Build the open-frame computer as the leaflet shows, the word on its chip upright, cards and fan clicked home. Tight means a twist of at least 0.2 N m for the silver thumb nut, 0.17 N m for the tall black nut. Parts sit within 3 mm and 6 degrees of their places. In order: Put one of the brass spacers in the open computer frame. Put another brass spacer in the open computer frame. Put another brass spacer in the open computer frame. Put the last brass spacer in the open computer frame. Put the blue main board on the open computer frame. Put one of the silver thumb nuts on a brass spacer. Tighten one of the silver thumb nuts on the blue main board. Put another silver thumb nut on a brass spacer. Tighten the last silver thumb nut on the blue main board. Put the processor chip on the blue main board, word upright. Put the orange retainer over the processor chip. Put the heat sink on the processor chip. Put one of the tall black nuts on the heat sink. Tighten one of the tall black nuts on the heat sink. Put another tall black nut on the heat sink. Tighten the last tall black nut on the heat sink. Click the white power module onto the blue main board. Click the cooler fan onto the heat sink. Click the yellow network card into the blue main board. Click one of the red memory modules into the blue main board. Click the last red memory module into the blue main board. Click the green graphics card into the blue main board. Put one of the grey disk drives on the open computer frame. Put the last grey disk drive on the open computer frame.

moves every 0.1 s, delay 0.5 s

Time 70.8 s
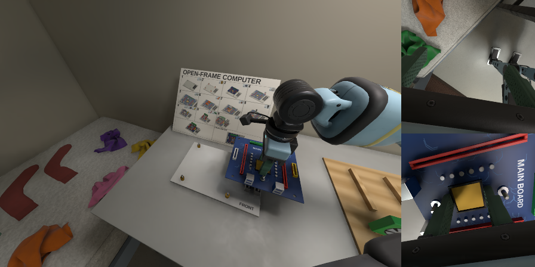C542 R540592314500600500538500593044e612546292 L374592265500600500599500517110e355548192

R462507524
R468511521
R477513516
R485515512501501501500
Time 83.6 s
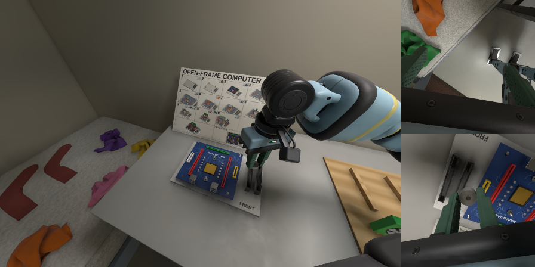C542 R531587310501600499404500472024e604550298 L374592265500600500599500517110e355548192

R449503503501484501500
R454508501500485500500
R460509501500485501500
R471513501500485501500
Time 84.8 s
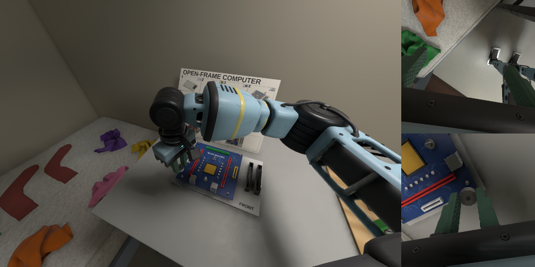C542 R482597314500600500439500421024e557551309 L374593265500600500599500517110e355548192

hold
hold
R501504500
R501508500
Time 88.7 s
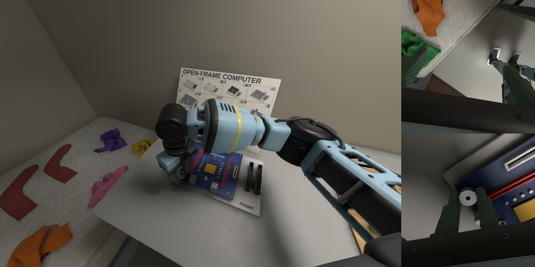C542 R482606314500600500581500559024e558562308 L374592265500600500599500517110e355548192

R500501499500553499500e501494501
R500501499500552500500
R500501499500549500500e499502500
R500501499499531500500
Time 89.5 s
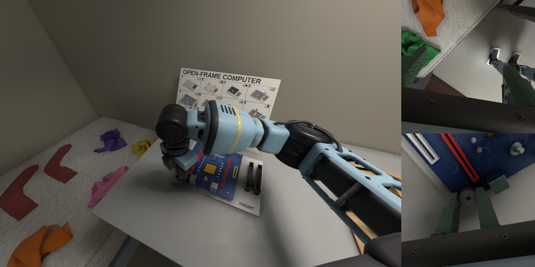C542 R482606314500600500558500418024e557563308 L374592265500600500599500517110e355548192

R500501499500500500506
R500500499500499500500
R500499500
R499499500500496500500
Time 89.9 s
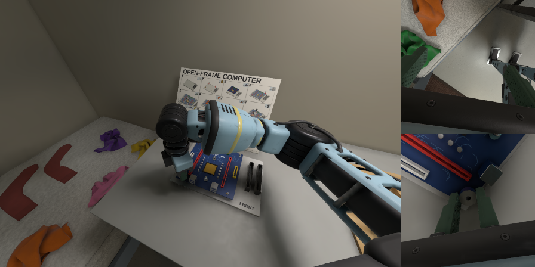C542 R482606314500600500541500409024e558563308 L374592265500600500599500517110e355548192

R500500501499478500500
R500500501499459500500
R500500500500450500500
R500500500500448500500
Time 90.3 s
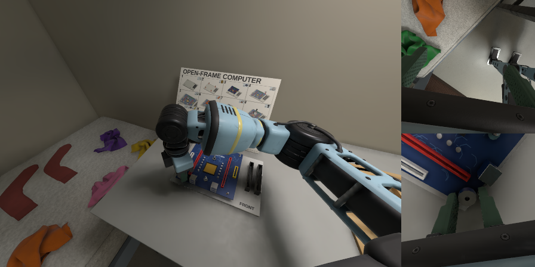C542 R482606314500600500542500409030e557563308 L374592265500600500599500517110e355548192

R500500500500448500500e502493501
R500500500500448501500
R500500500500448501500
R500500500500448500500
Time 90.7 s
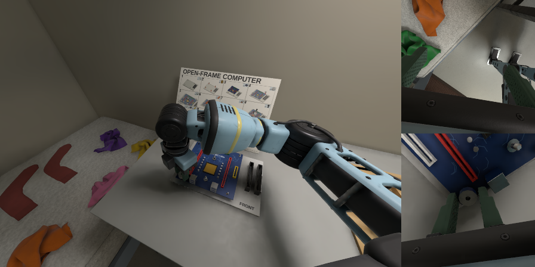C542 R482606314500600500581500441030e557562308 L374592265500600500599500517110e355548192

R500500500500448500500e500493501
R500500500500449500500
R500500500500448500500
R500500500500448500500
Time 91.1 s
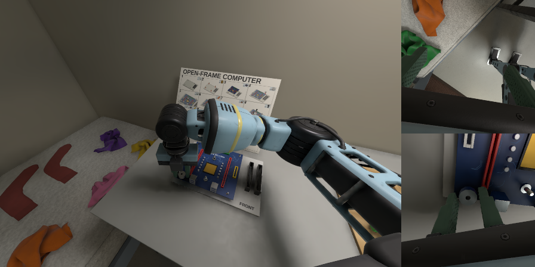C542 R482606314500600500599500515030e558560308 L374592265500600500599500517110e355548192

R500500500500448500500e500496500
R500500500500449500500
R500500500500448500500
R500500500500448500500e500495501
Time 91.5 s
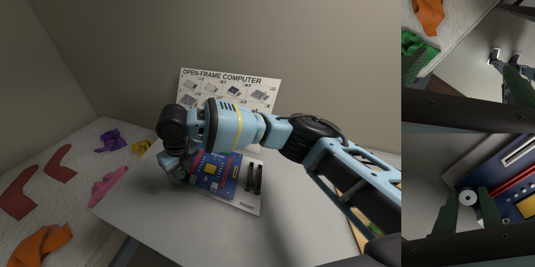C542 R482606314500600500559500580030e558558308 L374592265500600500599500517110e355548192

R500499500500448500500
R500500500500448500500
R500500500500448500500
R500500500500449500500e500496500
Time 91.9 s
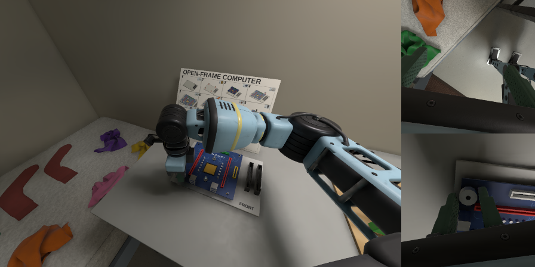C542 R482607314500600500485500599030e558558309 L374592265500600500599500517110e355548192

R500500500500449500500
R500500500500448500500
R500500500499448500500
R500500500499448500500e500497500
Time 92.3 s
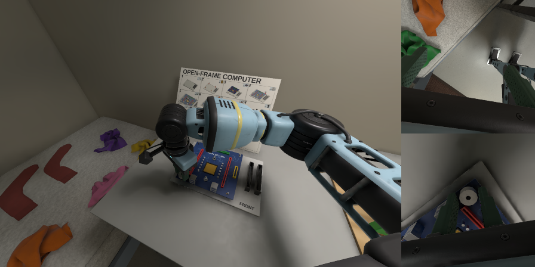C542 R482606314500600500420500560030e558556309 L374592265500600500599500517110e355548192

R500500500500449500500
R500500500500449501500
R500500500500448500500e500496501
R500500500500452500500
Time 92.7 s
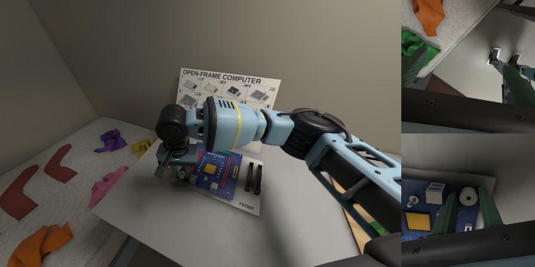C542 R482606314500600500401500486030e558555309 L374592265500600500599500517110e355548192

R500499500500470500500
R500499500500489500500
hold
R500501500500500500489
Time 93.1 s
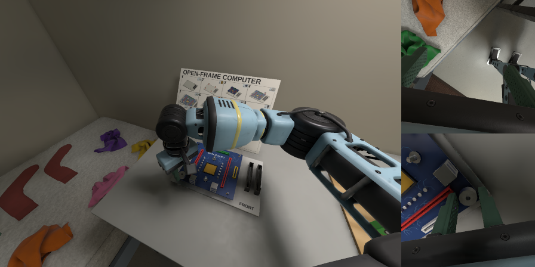C542 R482606314500600500439500421030e558554309 L374592265500600500599500517110e355548192

hold
R500500500
hold
R500500500500504500494
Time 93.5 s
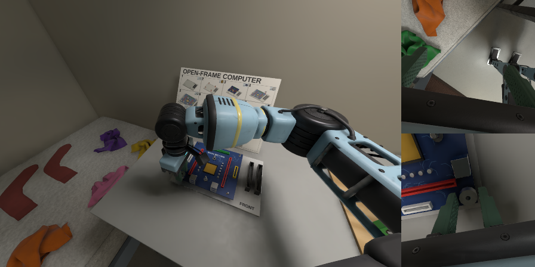C542 R482605314501600500463500407030e558553309 L374591265500600500599500517110e355548192

R500500500500522500500
R500500500500541500500
R500500500500550500500e501499500
R500500500500552500500
R500500500500552500500
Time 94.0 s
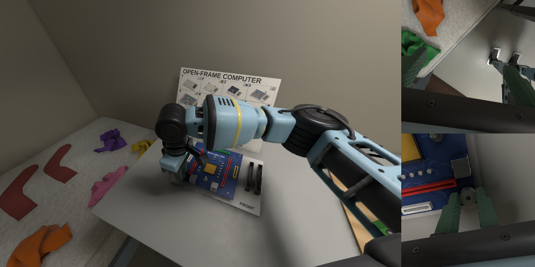C542 R482606314501600500462500407024e558553309 L374592265500600500599500517110e355548192

R500500500500552500500
R500500500500552500500
R500500500500552500500e500499500
R500500500500552500500
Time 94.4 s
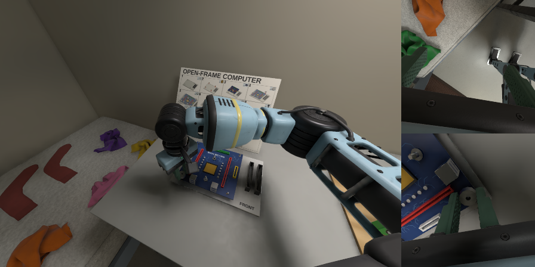C542 R482606314500600500416500446024e558553309 L374592265500600500599500517110e355548192

R500500500500552499500
R501500500500552499500
R501500500500551499500
R501500500500552499500e500500500
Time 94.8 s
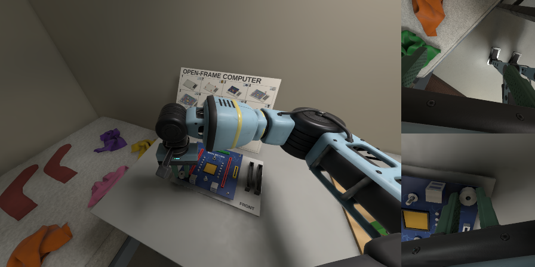C542 R482606314500600500402500521024e558555309 L374592265500600500599500517110e355548192

R501500500500552499500
R501500500500552499500
R501500500500552499500
R501500500500552500500
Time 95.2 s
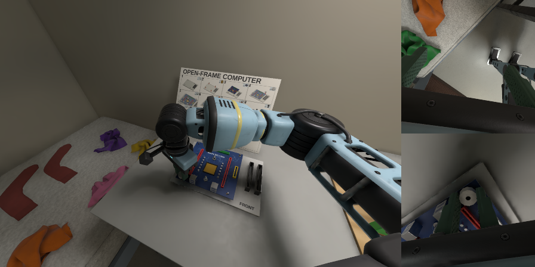C542 R482606314500600500445500583024e558556309 L374592265500600500599500517110e355548192

R501500500500552500500e500501500
R501500499500552499500
R501500499500552499500
R501500499500552499500
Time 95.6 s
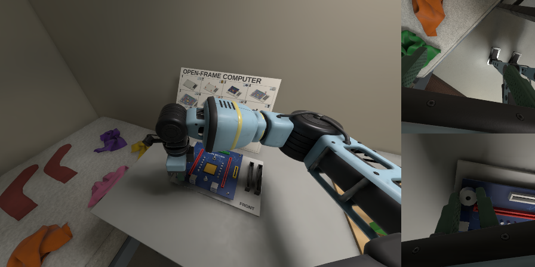C542 R482606314500600500520500598024e558558308 L374592265500600500599500517110e355548192

R501500499500552499500
R500500499500552500500e499503499
R500500499500552500500
R500500499500551499500
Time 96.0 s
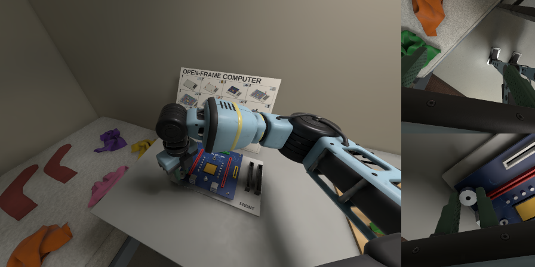C542 R482606314500600500583500555024e558559308 L374592265500600500599500517110e355548192

R500500499500551499500e499503500
R500500499500552500500
R500500499500549500500
R500500499500530500500
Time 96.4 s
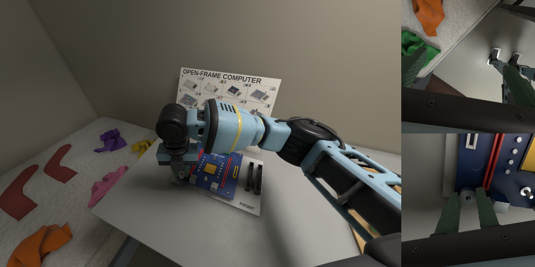C542 R482606314500600500598500480024e558561308 L374592265500600500599500517110e355548192

R500500499500511500500
hold
hold
R500500499500499500510
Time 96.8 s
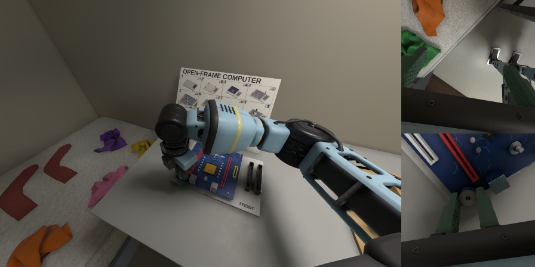C542 R482606314500600500556500417024e557563308 L374592265500600500599500517110e355548192

R500500499500499500507
hold
hold
hold
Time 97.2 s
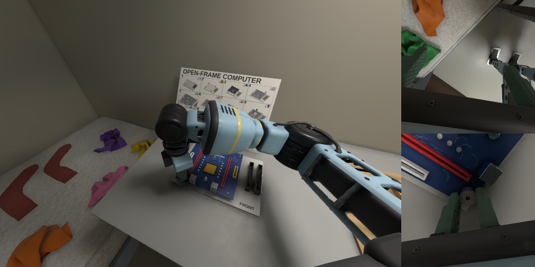C542 R482606314501600500540500408024e557564307 L374592265500600500599500517110e355548192

hold
R500500500500496500500
R500500501500478500500
R500500501500459500500e502493501
R500500500500450501500
R500499500499448501500
R500500500499448500500
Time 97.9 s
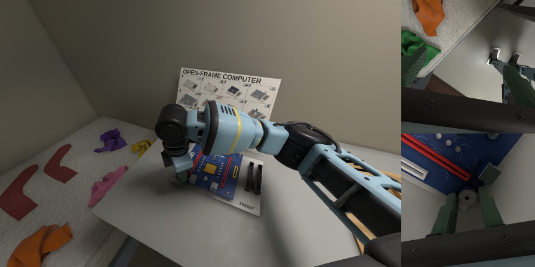C542 R482606314501600500541500409031e557564308 L374592265500600500599500517110e355548192

R500500500500448500500e500493501
R500500500500448500500
R500500501500448500500
R500500500500448500500
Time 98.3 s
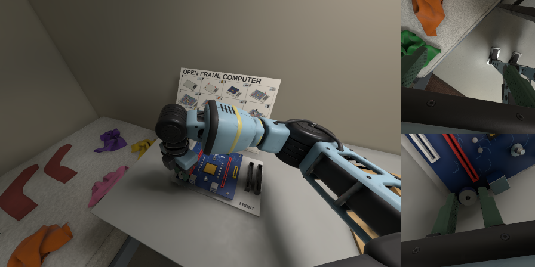C542 R482606314500600500586500448031e558562308 L374592265500600500599500517110e355548192

R500500500500448500500e501494501
R500500500500448500500
R500500500500448500500
R500500500500448500500
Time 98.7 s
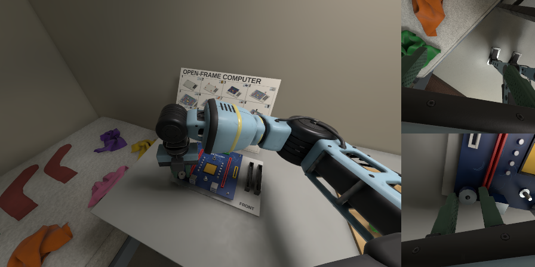C542 R482606314500600500597500524031e558560308 L374592265500600500599500517110e355548192

R500500500499448500500e501496500
R500500500499448500500
R500500500500449501500
R500500500500448501500e501495501
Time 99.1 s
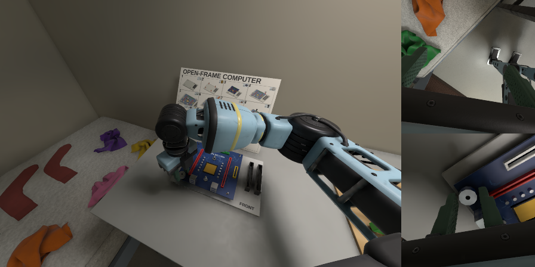C542 R482606314500600500552500586031e558558308 L374592265500600500599500517110e355548192

R500499500500448500500
R500499500500448500500
R500500500500448500500
R500500500500448500500
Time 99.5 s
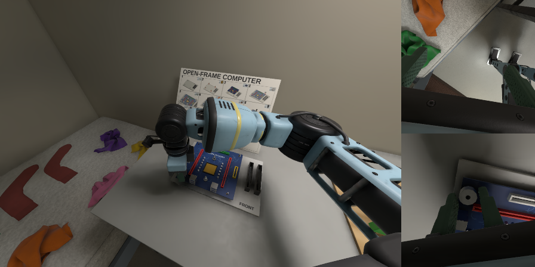C542 R482606314500600500476500597031e558557309 L374592265500600500599500517110e355548192

R500500500500448500500e500495500
R500500500500448500500
R500500500500448501500
R500501500499448500500
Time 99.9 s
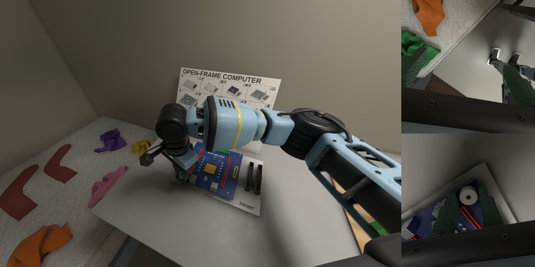C542 R483606314500600500415500552031e558555309 L374592265500600500599500517110e355548192

R500500500500448500500e500497500
R500500500500448500500
R500500500500452500500
R500500500500470500500
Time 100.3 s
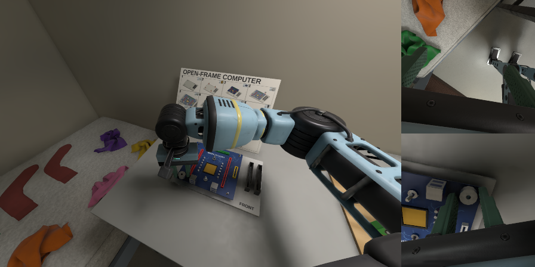C542 R482606314500600500403501476031e558555309 L374592265500600500599500517110e355548192

hold
hold
R500500500500500500488
hold
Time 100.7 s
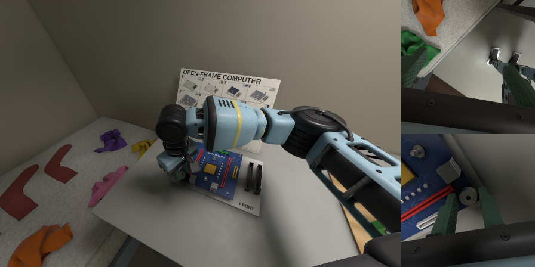C542 R483606314501600500447500415031e558554309 L374592265500600500599500517110e355548192

hold
hold
R500500500500504500494
R500500500500522500500e500498501
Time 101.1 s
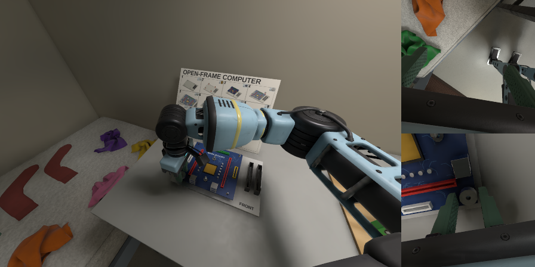C542 R482606314500600500463501407030e558554309 L374592265500600500599500517110e355548192

R500500500500541500500
R500500500500550500500
R500500500500552500500
R500500500500552500500e500499500
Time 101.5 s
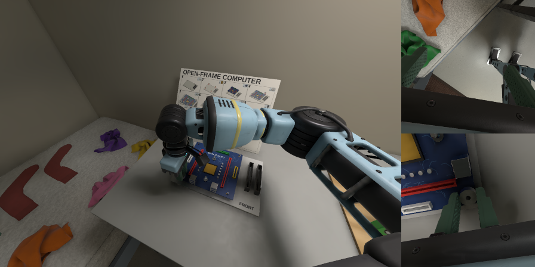C542 R482606314500600500461500408024e558554309 L374592265500600500599500517110e355548192

R500500500500552500500
R500500500500552500500
R500500500500552500500
R500500500500552500500
